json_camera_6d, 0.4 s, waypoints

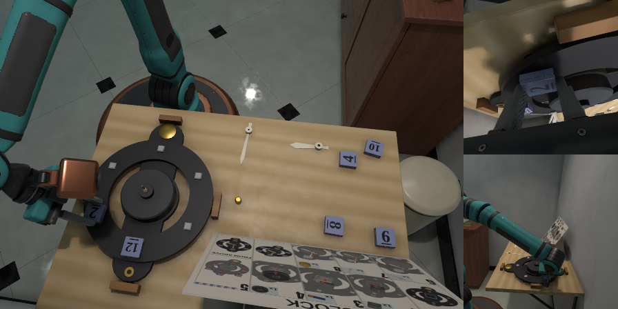R -308 125 732, 61 45 66, 15 -87 47, 39. Base. Camera 741, -3 -47 -88
{"arm": {"position": [-0.308, 0.125, 0.732], "rotation": [-0.782, 0.184, 0.595, 0.148, -0.873, 0.465], "gripper": 0.039}, "base": [0.000, 0.000, 0.000]}

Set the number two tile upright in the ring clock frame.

{"arm": {"position": [-0.307, 0.131, 0.744], "rotation": [-0.787, 0.181, 0.590, 0.149, -0.872, 0.466], "gripper": 0.029}, "base": [0.000, 0.000, 0.000]}
